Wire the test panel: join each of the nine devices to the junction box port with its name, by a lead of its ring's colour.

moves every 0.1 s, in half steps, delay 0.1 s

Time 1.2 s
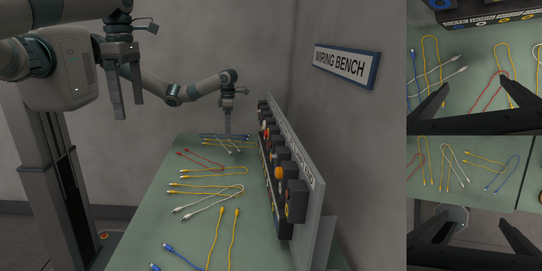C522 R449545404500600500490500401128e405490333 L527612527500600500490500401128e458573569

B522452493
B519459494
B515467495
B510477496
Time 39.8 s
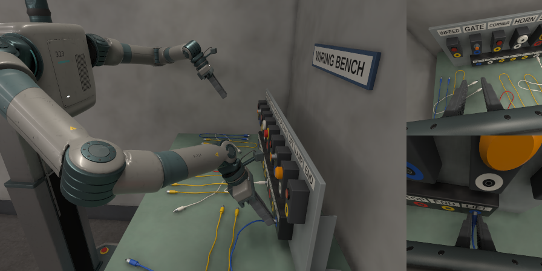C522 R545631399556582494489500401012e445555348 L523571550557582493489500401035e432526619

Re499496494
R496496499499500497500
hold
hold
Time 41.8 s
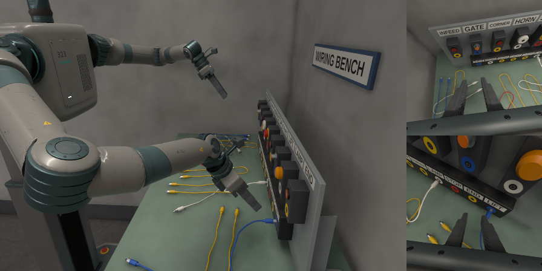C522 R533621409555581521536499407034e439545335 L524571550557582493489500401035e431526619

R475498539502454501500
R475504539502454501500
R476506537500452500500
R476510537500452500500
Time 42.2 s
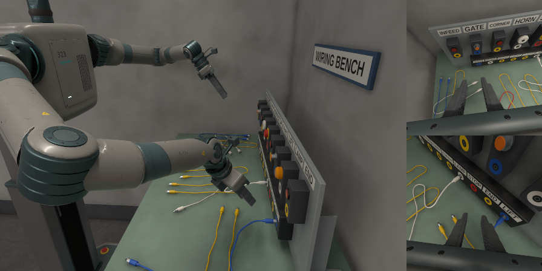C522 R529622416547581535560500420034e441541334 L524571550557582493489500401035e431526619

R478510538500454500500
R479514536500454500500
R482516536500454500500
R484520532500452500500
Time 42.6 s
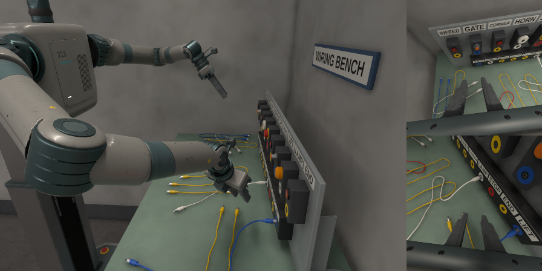C522 R526625422535581546580500440034e444539337 L524571550557582493489500401035e431526619

R485524531501452498500
R484526528501452498500e519530536
R486528525501454498500
R490532520502460501500
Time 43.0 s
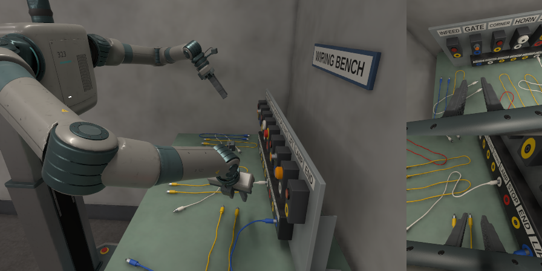C522 R524629427521581555593500464034e447543342 L524571550557582493489500401035e431526619

R496538514500474500500
R499534509500486500500
hold
hold
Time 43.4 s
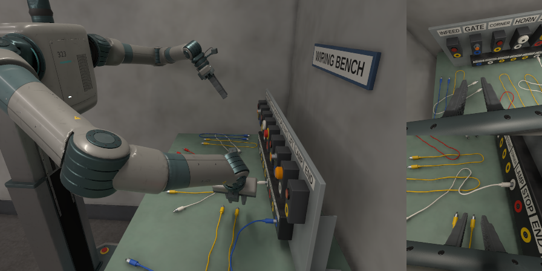C522 R524635429514581557597500476034e448549347 L524571550557582493489500401035e431526619

R497500498
hold
hold
hold
hold
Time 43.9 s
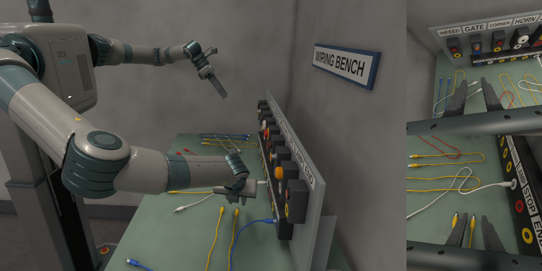C522 R524635429514581557597500476034e448549347 L524571550557582493489500401035e431526619

R498520499
R499540497
R497552498
R499546497
R498536499
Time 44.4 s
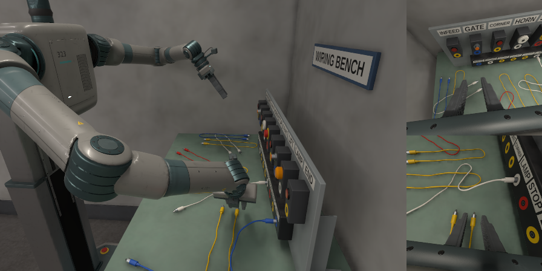C522 R524642429514581557597501476034e448554350 L524571550557582493489500401035e431526619

R498526499e504516517
R497516498e504508512
hold
hold
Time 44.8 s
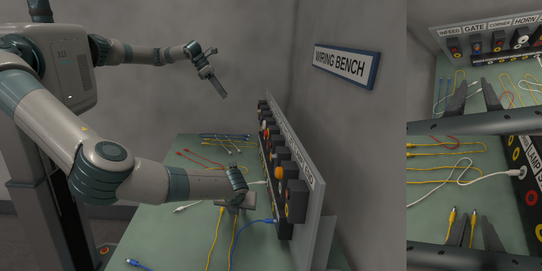C522 R524646429514581557597500476034e448555351 L524571550557582493489500401035e431526619

R498500499500500500466
hold
hold
hold
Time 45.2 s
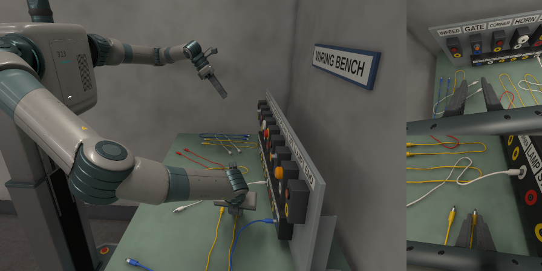C522 R524646429514581557597500476012e448555352 L524571550557582493489500401035e431526619

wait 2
R493478500
R493458500500502500500
R498442499500512500500
R501444496500522500500
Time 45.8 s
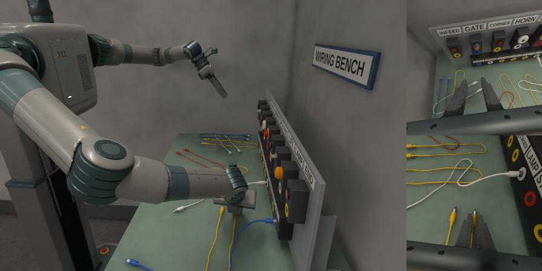C522 R524643429515581557597500475012e447552349 L524571550557582493489500401035e431526619

R503450495500534500500e501452469
R503458495500540500500e503450473
R506460494502544501500e504448476
R508462495502544501500
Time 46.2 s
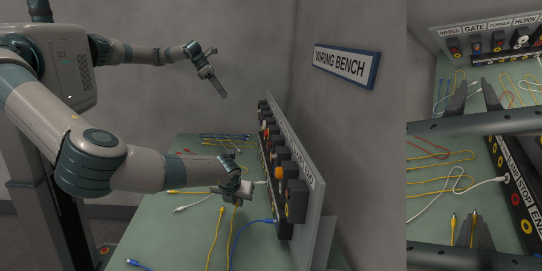C522 R525635428526581552590500456012e447543343 L524571550557582493489500401035e431526619

R510462492502544501500
R512462493500546500500
R514464493500546500500
R518464490501546498500
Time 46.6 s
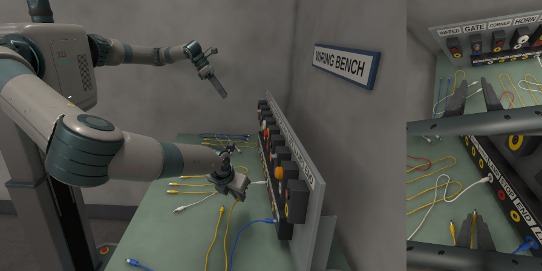C522 R527629427538581544575500434012e447539341 L524571550557582493489500401035e431526619

R522468488501546498500
R526470486501548498500
R530476484500548500500
R534482481500548500500
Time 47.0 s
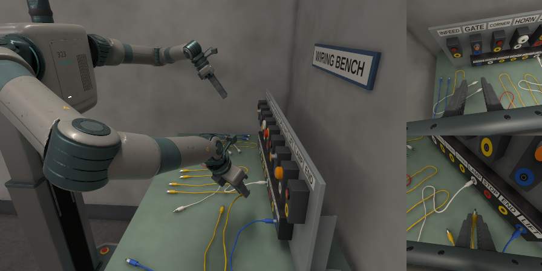C522 R531623425549581532555500416012e447542342 L524571550557582493489500401035e431526619

R532492480500546500500
R529502478499546497500e512524529
R515510477499546497500
R499518476498546499500
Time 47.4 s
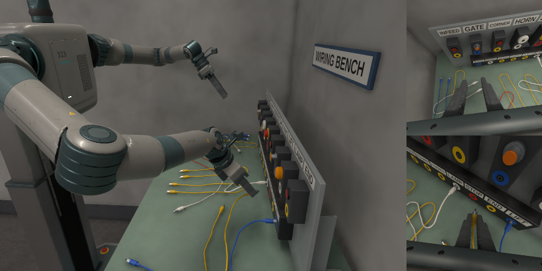C522 R537623422556581517530500404012e448546346 L524571550557582493489500401035e431526619

R487522480500546500500
R486524481500544500500
R498524482500542500500
R513524484500536500500
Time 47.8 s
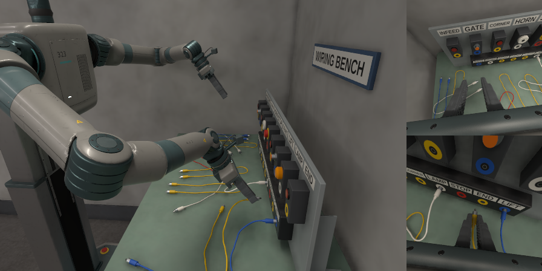C522 R536627419558581502503500400012e448553350 L524571550557582493489500401035e431526619

R528522487498524499500
R532518492500512500500
R523510494
hold
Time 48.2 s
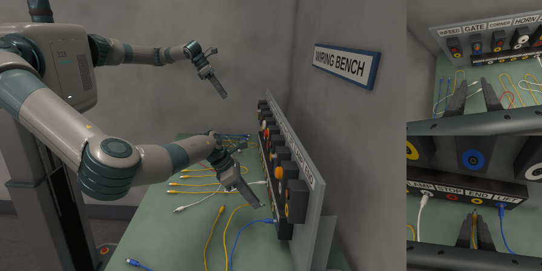C522 R540631417558581494489500401012e450556356 L524571550557582493489500401035e431526619

hold
hold
hold
hold
R509496497
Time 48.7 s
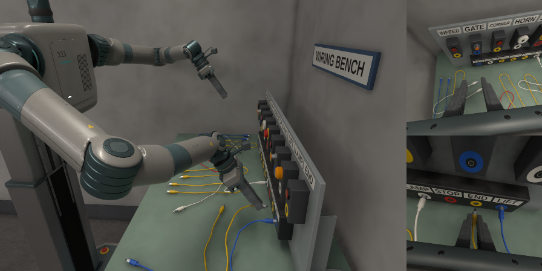C522 R541631417558581494489500401012e450556356 L524571550557582493489500401035e431526619

R519494496
R525494495e515490514
R525496495e513492516
R522498495e513494516
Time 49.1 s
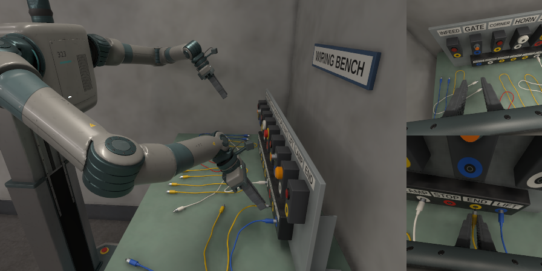C522 R545630416558581494489500401012e452555358 L524571550557582493489500401035e431526619

R525498495e512496518
R528498494499502497500e511496519
R530498494
hold
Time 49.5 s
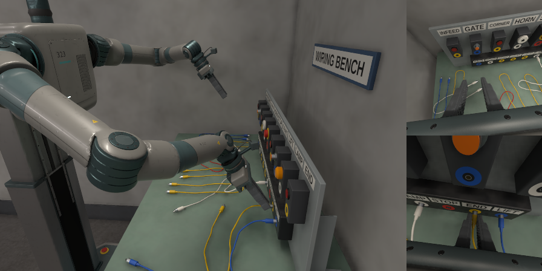C522 R547631416557582494489500401012e453554360 L523570550557582493489500401035e432526619

R523496494
hold
hold
R509496497
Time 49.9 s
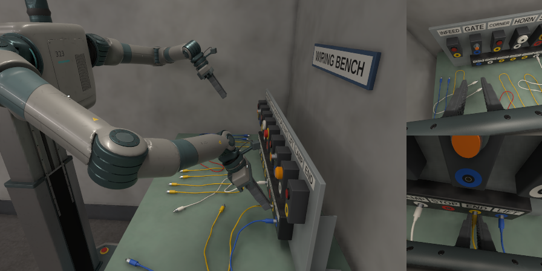C522 R547631416556582493489500401012e454554360 L523570550557582493489500401035e432526619

R498496496
R495496497
hold
hold
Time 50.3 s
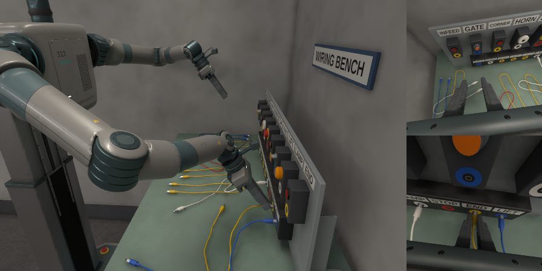C522 R547631416558581493489500401012e453554359 L524571550557582493489499401035e432526619

hold
hold
hold
R497496498500500500522
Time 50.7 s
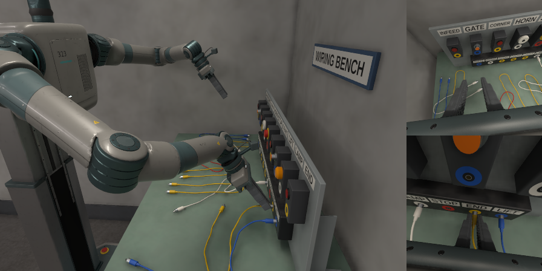C522 R547631416558581493489500401012e453554359 L524571550557582493489500401035e431526619

hold
hold
hold
R489486495 L490506486502502501500
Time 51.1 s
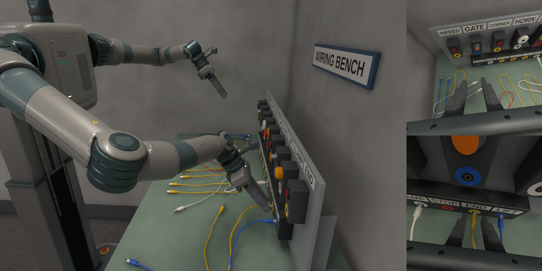C522 R547630416558581493489500401034e453554359 L524571550557582493489500401035e431526619

R470462490 L476518468502504501500
R451434473 L467526452500514500500
R437416454e473456425 L464526448501528498500
R430408435 L466524449500540500500
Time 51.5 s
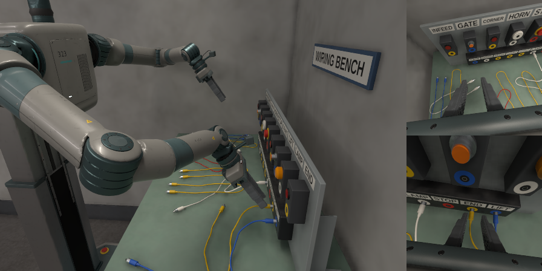C522 R541622412558581493489500401034e449550350 L520575543556582489481500402035e432528619

R428408424 L468524453500546500500
R430410416 L469524456498548499500
R432414410501500503500 L470522454498548499500
R435416405e434440411 L469524456500548500500
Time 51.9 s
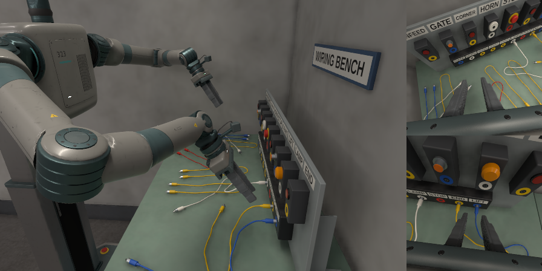C522 R529606399558581493489500401034e440542334 L514579536551582474455500411035e428528621

R436418404e430438416 L469524456500548500500
R436418401e424438419 L469524456500548500500
R437420399e416442424 L466524457498548499500e504502498
R439420399e409442427 L466524457498548499500
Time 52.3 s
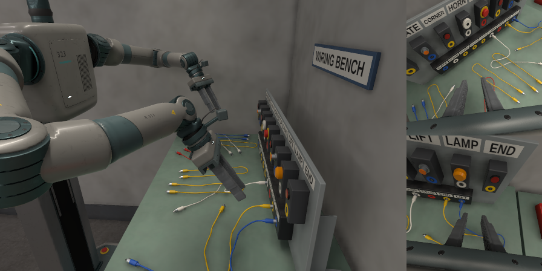C522 R518592382558581493489500401034e427531320 L509584528542582461431500427035e428528621

R439424399501500503500 L467524459498548499500
R439424399 L467524459500548500500
R441426397 L467526459500548500500
R445430402 L467526459500548500500
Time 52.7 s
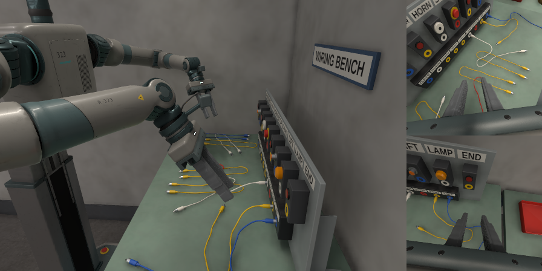C522 R508579365557582494489500401034e410522308 L504588521529582450414500450035e430530620

R451438411 L466528461500548500500
R463452436 L466528464500548500500
R479472463 L466528464500548500500
L466528464498548499500
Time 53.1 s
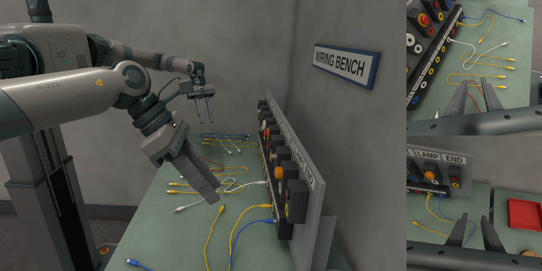C522 R501571352557582494489500401034e396517303 L498593514514582444403500476035e434534617

L468528465498548499500
L467530467500548500500
L467530467500548500500
L464530467500548500500
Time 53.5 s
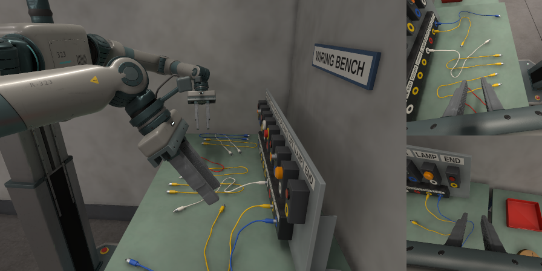C522 R502570352557582494489500401034e396517303 L493599508497581442400500505035e439539612

L466530468500548500500e542524461
L467530469500548500500
L468530472500548500500
L468532472500546500500
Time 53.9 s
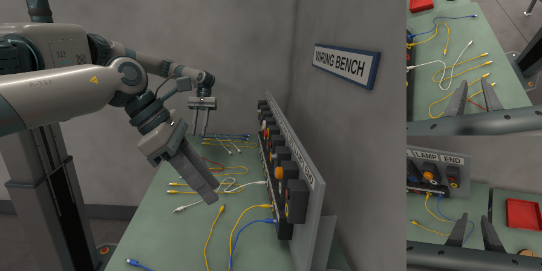C522 R502570352557582494489500401034e396517303 L488604503481581445406500533035e446543605

L468532472500548500500
L470532473500548500500
L470532476500548500500
R497498501 L470534476500548500500
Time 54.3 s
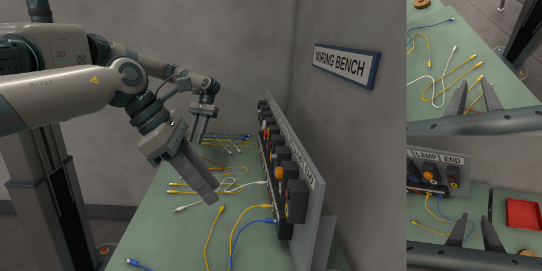C522 R502571352557582494489500401034e396517303 L483610498466581453419500559035e453548597

L469536478500548500500
L474536478500546500500
L474538481500546500500
L474538481500548500500e539518437
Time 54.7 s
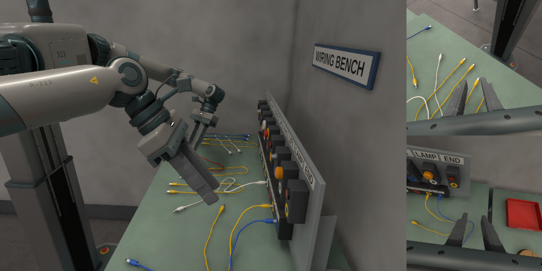C522 R501571352557582494489500401034e396517303 L478617494453581464439500579035e459553587

L476540482500548500500
L478540486501548498500
L480542487501548498500
L482544491498548499500
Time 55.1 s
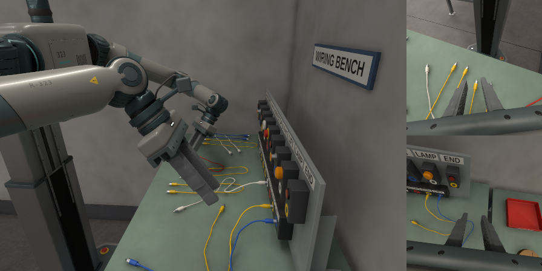C522 R502571351557582494489500401034e396517303 L475624491445581479464500593035e465556576

L484546492500548500500
L487546494500540500500
L491548496500528500500
L494540498
